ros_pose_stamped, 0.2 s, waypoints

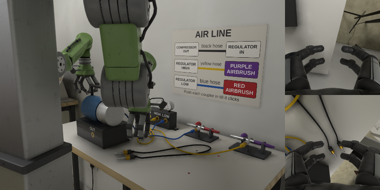R 256 -114 57, -17 -4 -98, -94 -28 18, 39, tips 18 -28 131, 18 28 130, -18 28 131, -18 -28 130. L 488 321 135, 0 0 -100, 11 99 0, 40, tips 19 28 130, 18 -28 131, -18 -28 131, -18 28 131. Base. Camera -397 -492 362, 86 47 -20, 48 -88 0
right_pose: {position: {x: 0.2558, y: -0.1144, z: 0.0566}, orientation: {x: 0.798, y: -0.596, z: -0.059, w: 0.067}}
right_gripper: {position: 0.0395}
right_thumb: {thumb_x: 0.0181, thumb_y: -0.0278, thumb_z: 0.1306}
right_index: {index_x: 0.0184, index_y: 0.0276, index_z: 0.1305}
right_middle: {middle_x: -0.0184, middle_y: 0.0279, middle_z: 0.1306}
right_ring: {ring_x: -0.0184, ring_y: -0.0277, ring_z: 0.1304}
left_pose: {position: {x: 0.4877, y: 0.3213, z: 0.1350}, orientation: {x: -0.055, y: -0.998, z: -0.001, w: 0.001}}
left_gripper: {position: 0.0396}
left_thumb: {thumb_x: 0.0185, thumb_y: 0.0280, thumb_z: 0.1303}
left_index: {index_x: 0.0184, index_y: -0.0276, index_z: 0.1309}
left_middle: {middle_x: -0.0184, middle_y: -0.0276, middle_z: 0.1308}
left_ring: {ring_x: -0.0184, ring_y: 0.0280, ring_z: 0.1307}
base: {forward: 0.0000, left: 0.0000, turn_left: 0.000}

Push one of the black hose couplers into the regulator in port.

right_pose: {position: {x: 0.2616, y: -0.1028, z: 0.0542}, orientation: {x: 0.868, y: -0.486, z: -0.058, w: 0.081}}
right_gripper: {position: 0.0393}
right_thumb: {thumb_x: 0.0181, thumb_y: -0.0274, thumb_z: 0.1306}
right_index: {index_x: 0.0184, index_y: 0.0270, index_z: 0.1304}
right_middle: {middle_x: -0.0184, middle_y: 0.0274, middle_z: 0.1304}
right_ring: {ring_x: -0.0184, ring_y: -0.0275, ring_z: 0.1303}
left_pose: {position: {x: 0.4874, y: 0.3214, z: 0.1350}, orientation: {x: -0.055, y: -0.998, z: 0.002, w: 0.001}}
left_thumb: {thumb_x: 0.0185, thumb_y: 0.0276, thumb_z: 0.1318}
left_index: {index_x: 0.0184, index_y: -0.0274, index_z: 0.1308}
left_middle: {middle_x: -0.0184, middle_y: -0.0281, middle_z: 0.1307}
left_ring: {ring_x: -0.0184, ring_y: 0.0281, ring_z: 0.1306}
